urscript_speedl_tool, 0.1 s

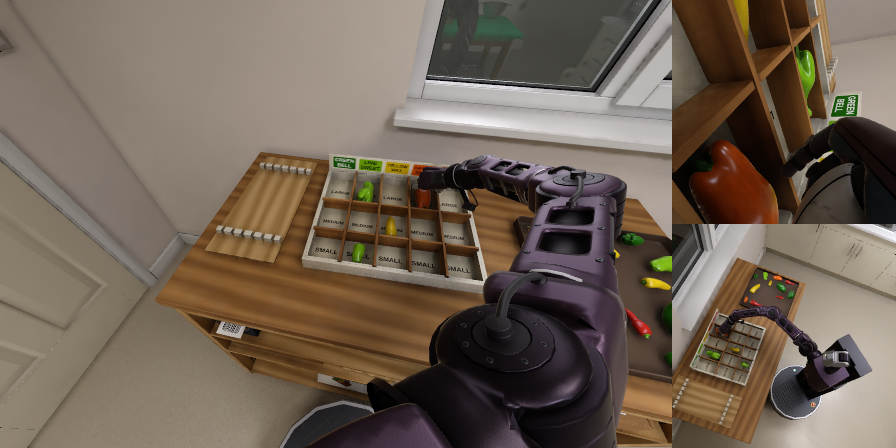R 268 524 595, 12 81 57, -98 0 20, 38, tips 12 4 105, 13 73 106, 6 37 56, -8 36 49, -18 34 45. Base. Head -34 49. Camera 583, 0 75 66, 100 0 0

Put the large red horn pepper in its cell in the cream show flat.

speedl(in_tool([0.005, -0.019, -0.143, 0.19, -0.02, -0.03]), a=5)
rq_move(139)
set_thumb([0.000, 0.000, 0.000])
set_index([0.000, 0.000, 0.000])
set_middle([0.000, -0.002, 0.020])
set_ring([0.000, 0.000, 0.000])
set_little([-0.010, 0.004, 0.003])
set_base([0.000, 0.000, 0.00])
set_head([0.00, 0.00])
